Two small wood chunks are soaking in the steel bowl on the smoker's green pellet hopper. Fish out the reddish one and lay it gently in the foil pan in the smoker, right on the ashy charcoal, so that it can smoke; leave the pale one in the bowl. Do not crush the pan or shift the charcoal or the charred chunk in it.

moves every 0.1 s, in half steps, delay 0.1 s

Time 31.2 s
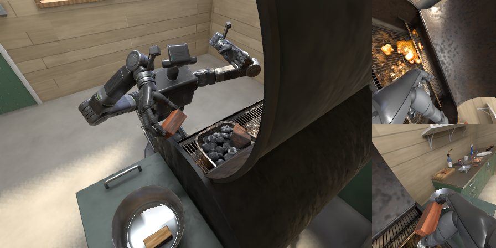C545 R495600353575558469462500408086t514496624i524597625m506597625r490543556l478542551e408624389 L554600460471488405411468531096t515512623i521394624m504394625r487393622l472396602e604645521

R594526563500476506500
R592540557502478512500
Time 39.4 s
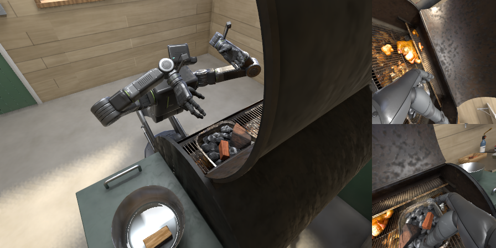C545 R517626400578562494493500400096t515487623i524606624m506606625r490540566l478539560e420623387 L554600460471488405411468531096t515512623i521394624m504394625r487393622l472396602e604645521

hold
hold
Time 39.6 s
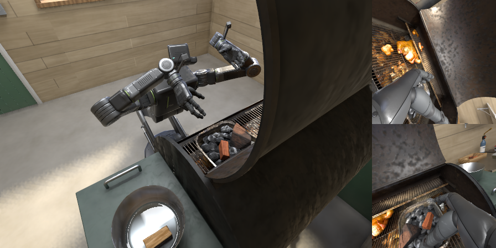C545 R517626400578562494493500400096t515487623i524606624m506606625r490540566l478539560e420623387 L554600460471488405411468531096t515512623i521394624m504394625r487393622l472396602e604645521

done
